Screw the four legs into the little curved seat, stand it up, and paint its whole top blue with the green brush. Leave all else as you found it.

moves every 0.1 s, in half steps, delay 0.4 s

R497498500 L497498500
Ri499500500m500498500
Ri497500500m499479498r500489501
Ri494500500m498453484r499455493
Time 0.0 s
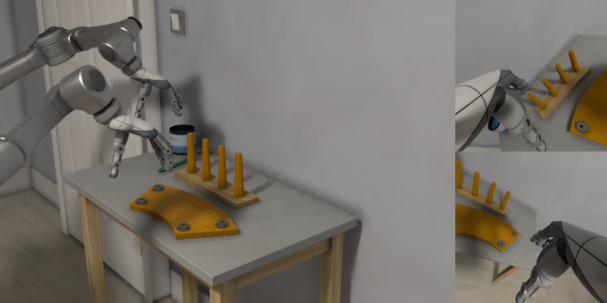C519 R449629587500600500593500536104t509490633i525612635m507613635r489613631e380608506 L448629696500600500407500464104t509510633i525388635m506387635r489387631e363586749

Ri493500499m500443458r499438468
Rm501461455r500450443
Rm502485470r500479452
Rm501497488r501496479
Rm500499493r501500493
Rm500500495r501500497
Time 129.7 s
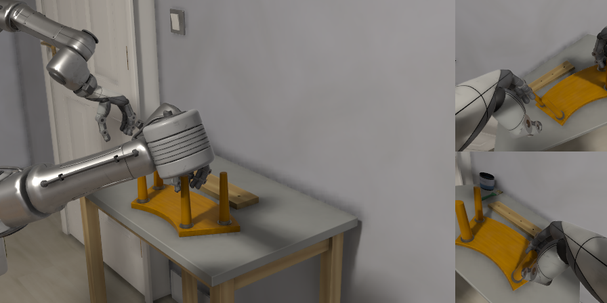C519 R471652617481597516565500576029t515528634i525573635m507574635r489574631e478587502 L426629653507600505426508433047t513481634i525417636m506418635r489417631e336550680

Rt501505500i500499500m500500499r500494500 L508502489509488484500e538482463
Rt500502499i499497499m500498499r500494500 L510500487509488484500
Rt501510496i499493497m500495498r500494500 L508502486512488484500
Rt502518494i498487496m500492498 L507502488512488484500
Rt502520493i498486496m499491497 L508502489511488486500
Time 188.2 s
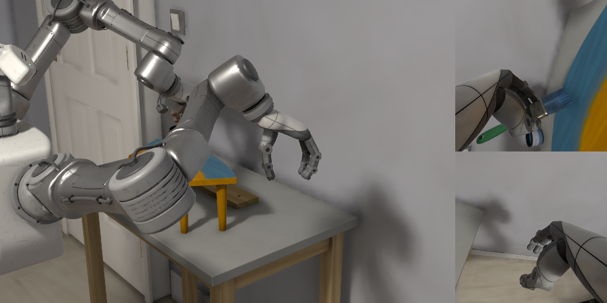C519 R530619553500600500598500519053t513516634i525585636m507586635r489586631e470592468 L473626666484581557405503469031t514475634i526428636m508429635r489453560e394550682

L513504397497510498500t500457483
L512508408497508498500t500457483
L508514436t500457483
L503522462498502499500t500457483
L497528490497500500500t500457483
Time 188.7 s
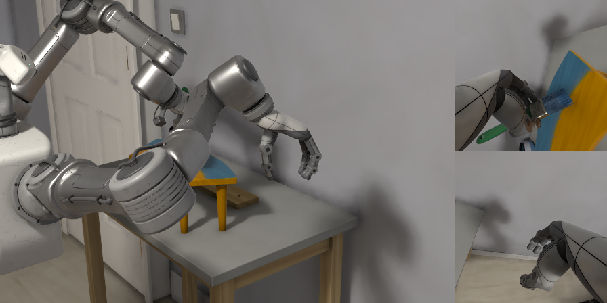C519 R530619553500600500598500519053t513516634i525585636m507586635r489586631e470592468 L477627637489582557403503476031t514475634i526428636m508429635r489453560e405548664

L490530513498496499500t500457483
L482524537500488500500t501457483
L474514558500480500500t501457483
L464506578500472500500t501457483e483498535
L454502591500466500500t501457483e475494539
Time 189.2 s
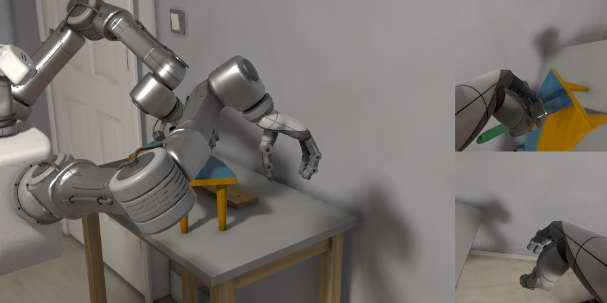C519 R530619553500600500598500519053t513516634i525585636m507586635r489586631e470592468 L479632625491583555402503478031t514475634i526428636m508429635r489453560e412551655

L446498592500464500500t501457483
L440496590502464501500t501457483
L436498584502464501500t501457483
L431498581502464501500t501457483
L425498576502464501500t501457483e461492541
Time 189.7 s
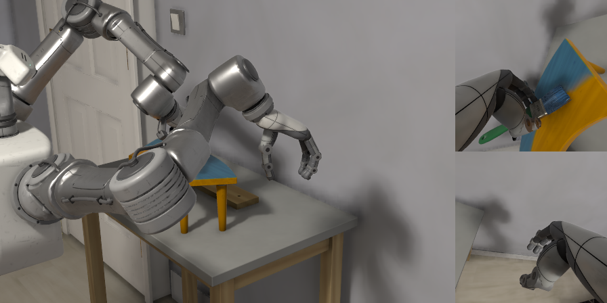C519 R530619553500600500598500519053t513516634i525585636m507586635r489586631e470592468 L471636643479583551409504458031t514475634i526428635m508429635r489453560e409551662

L419498574502464501500t501457483e457492540
L414498568502464501500t501457483e455494539
L411498561500464503500t501457483e454496541
L415496553500466503500t501457483e455496536
L418498546502468501500t501457483
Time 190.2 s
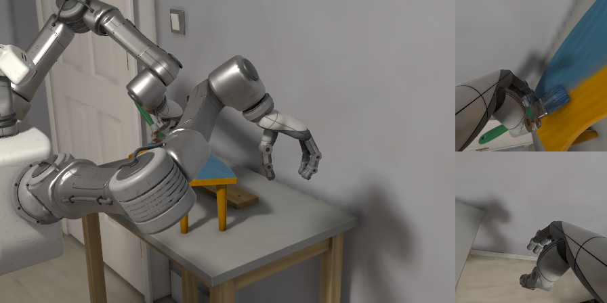C519 R530619553500600500598500519053t513516634i525585636m507586635r489586631e470592468 L453636663465583543427504432031t514475634i526428635m508429635r489453560e399549675

L428498536502472501500t501457483
L442498526502478501500t501457483
L455496519500484503500t501457483
L463492512499488502500t501457483
L471480508500490500500t501457483
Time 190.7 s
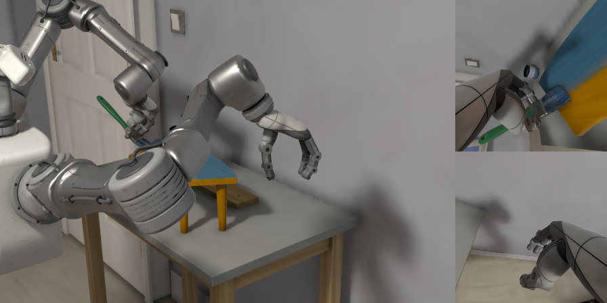C519 R530619553500600500598500519053t513516634i525585636m507586635r489586631e470592468 L432636677454583531450504414031t514475634i526428635m508429635r489453560e386547685

L479468504t501457483
L497462490502502501500t501457483
L516464472502512501500t501457483e505482474
L540474450500524500500t501457483e527482461
L556486432500532500500t501457483e545486454
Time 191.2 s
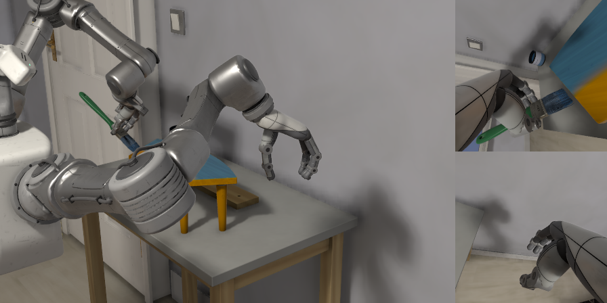C519 R530619553500600500598500519053t513516634i525585636m507586635r489586631e470592468 L422633680450583524461504408031t514475634i526428635m508429635r489453560e378547690

L565496424500536500500t501457483e556492450
L568500421500540500500t501457483e555496447
L567500418500540500500t501457483e553498447
L567500418498540499500t501457483e550502450
L567500418498540499500t501457483e548504453
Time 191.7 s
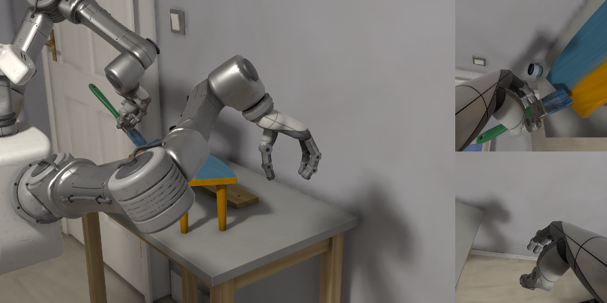C519 R530619553500600500598500519053t513516634i525585636m507586635r489586631e470592468 L431627669455583533445504416031t514475634i526428635m508429635r489453560e381543683

L567500418498542499500t501457483e544506455
L569500419498542499500t501457483e543510457
L568498421498540499500t501457483e539512459
L568500421498540499500t501457483e539514462
L564502423500538497500t501457483e538514463
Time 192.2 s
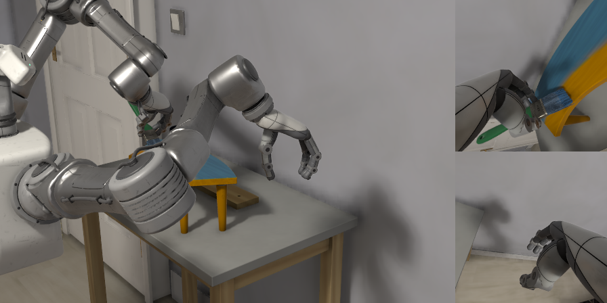C519 R530619553500600500598499519053t513516634i525585636m507586635r489586631e470592468 L449627649468582547420503440031t514475634i526428635m508429635r489453560e394542669

L554506435500534497500t501457483e535516471
L542512451498526499500t501457483e529516479
L524522475498516499500t501457483
L509528492t501457483
L500520500t501457483
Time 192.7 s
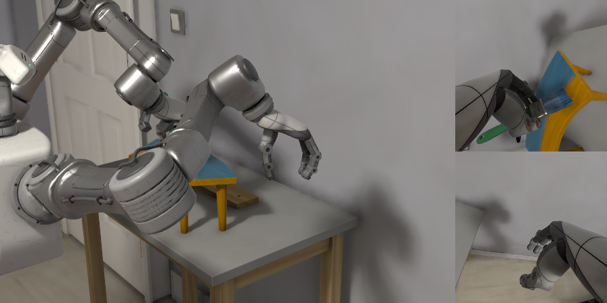C519 R530619553500600500598499519053t513516634i525585636m507586635r489586631e470592468 L469628628487582555404503473031t514475634i526428635m508429635r489453560e406546656

L497508500t501457483
Lt501457483
L497498500498500499500t501457483
L498500503t501457483i497523491
L492508517500494500500t501457483
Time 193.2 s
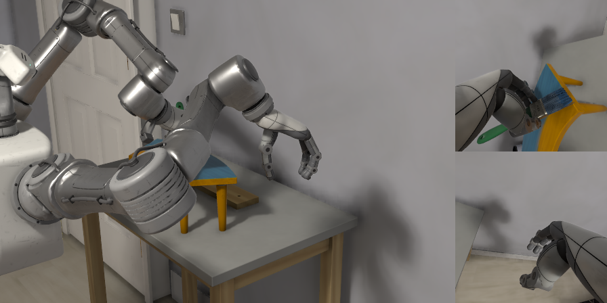C519 R530619553500600500598500519053t513516634i525585636m507586635r489586631e470592468 L473633624491583556402503480031t514475634i526428635m508429635r489453560e409548654

L483514535500486500500t501457483i496522492m498520491
L471512558500476500500t501457483
L462506577500470500500t501457483
L451502588500464500500t501457483
L444500588500462500500t501457483e473494539
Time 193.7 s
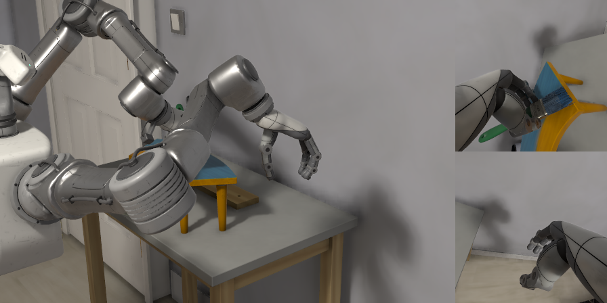C519 R530619553500600500598499519053t513516634i525585636m507586635r489586631e470592468 L472634626490583555403503477031t514475634i528429635m508429635r489453560e409549655

L438498586502460501500t501457483
L433496582502460501500t501457483
L426498577502460501500t501457483
L420498572502460501500t501457483
L415498566502460501500t501457483e461494535
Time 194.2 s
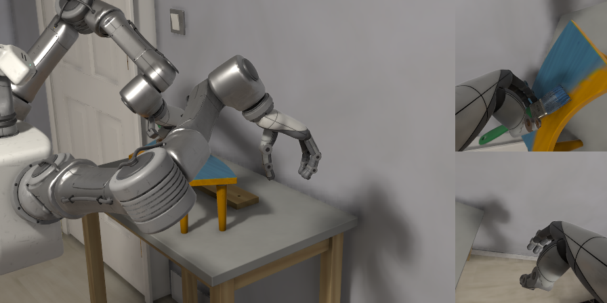C519 R530619553500600500598500519053t513516634i525585636m507586635r489586631e470592468 L461636646475583549413503450031t514475634i526428635m507429635r489453560e404548665

L411498561502460501500t501457483e457492533
L413498552502462501500t501457483e459494531
L419498544502466501500t501457483
L433498532500472503500t501457483
L446498522500478503500t501457483
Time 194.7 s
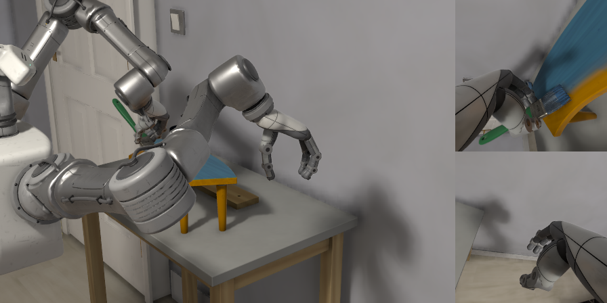C519 R530619553500600500598500519053t513516634i525585636m507586635r489586631e470592468 L441636664460583538435504424031t514475634i526428635m507429635r489453560e394547677

L456496515500482503500t501457483
L463492512502486501500t501457483
L473478509500490500500t501457483
L482466504t501457483
L500460487500504500500t501457483
